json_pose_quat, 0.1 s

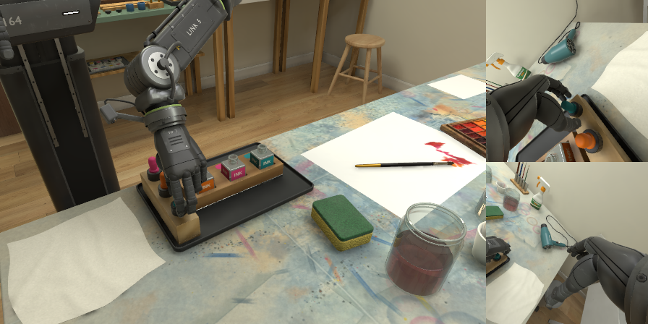R 570 -142 347, 0 0 -100, 100 0 0, 81, tips 13 -10 103, 18 89 104, 3 90 105, -11 90 102, -24 88 86. L 606 17 71, 0 0 -100, -98 18 0, 42, tips 13 -12 105, 20 -66 106, 5 -66 105, -8 -34 55, -18 -32 50. Base. Camera 1001 -169 442, -64 52 -57, 63 77 -1
{"right": {"position": [0.570, -0.142, 0.347], "rotation": [0.001, -0.707, -0.707, 0.001], "gripper": 0.081, "thumb": [0.013, -0.010, 0.103], "index": [0.018, 0.089, 0.104], "middle": [0.003, 0.090, 0.105], "ring": [-0.011, 0.090, 0.102], "little": [-0.024, 0.088, 0.086]}, "left": {"position": [0.606, 0.017, 0.071], "rotation": [0.001, 0.642, -0.767, 0.002], "gripper": 0.042, "thumb": [0.013, -0.012, 0.105], "index": [0.020, -0.066, 0.106], "middle": [0.005, -0.066, 0.105], "ring": [-0.008, -0.034, 0.055], "little": [-0.018, -0.032, 0.050]}, "base": [0.000, 0.000, 0.000]}

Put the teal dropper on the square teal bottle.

{"left": {"position": [0.606, 0.018, 0.060], "rotation": [0.001, 0.642, -0.766, 0.001], "index": [0.020, -0.067, 0.106], "middle": [0.005, -0.067, 0.105], "little": [-0.018, -0.032, 0.049]}}
